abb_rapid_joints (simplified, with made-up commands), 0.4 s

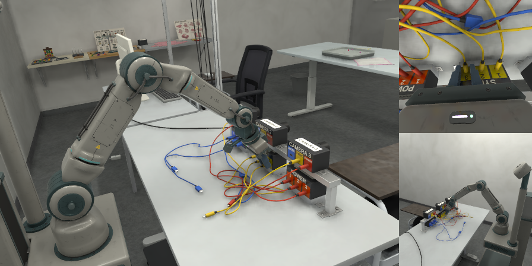R joints -2 35 2 95 -5 25 8, 697 34 49, 43 0 -90, 0 100 0, 21. Torso joints 344. Base. Camera 166 -804 609, 30 87 -40, 93 -37 -9
MoveAbsJ [-2.4,34.8,1.6,94.9,-5.4,24.8,7.9], v10, fine, tool0;
g_MoveTo 21.3;
Set_torso [343.9];
Set_base [0.0,0.0,0.0];

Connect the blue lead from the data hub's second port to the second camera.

MoveAbsJ [2.9,30.0,6.6,94.6,-3.8,30.1,0.0], v150, fine, tool0;
Set_base [0.1,0.0,0.0];
